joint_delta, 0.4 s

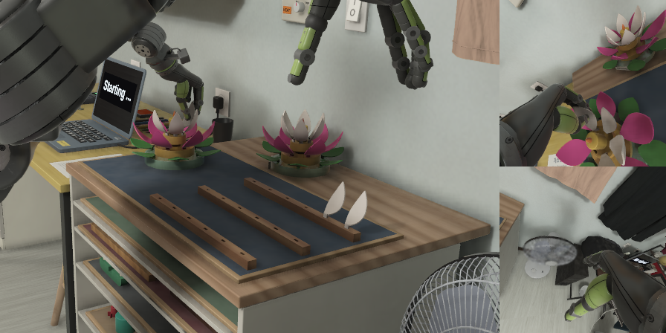R joints 79 79 -42 114 -98 93 -149, 420 -380 387, 0 -1 -100, 100 0 0, 96, tips 15 -12 123, 21 106 124, 4 106 125, -13 107 122, -28 104 102. L joints 47 107 -79 109 46 -34 72, 333 592 120, 3 3 -100, -81 -59 -4, 0, tips 15 -43 123, 27 -52 125, 7 -53 126, -10 -43 57, -22 -42 52. Torso joints 455. Base. Camera 199 -1031 493, 17 94 -29, 99 -17 4

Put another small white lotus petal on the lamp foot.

R501499500500499501501500 L524490455512398490606500t505466481i492517491m498522486r500500499l500500499 B500500500
